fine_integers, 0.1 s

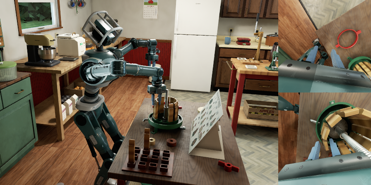R 466 -199 181, 1 -1 -100, 87 50 0, 32. L 360 289 282, 1 0 -100, 74 -68 1, 44. Base. Camera 633 -1721 799, -17 93 -34, 98 19 2
46625,-19921,18102,15658,27026,-75,3204,36003,28899,28151,28716,12641,65,4378,0,0,0

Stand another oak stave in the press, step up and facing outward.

46631,-19915,18130,15668,27029,-65,3204,35995,28906,28161,28712,12640,69,4378,1,-3,0
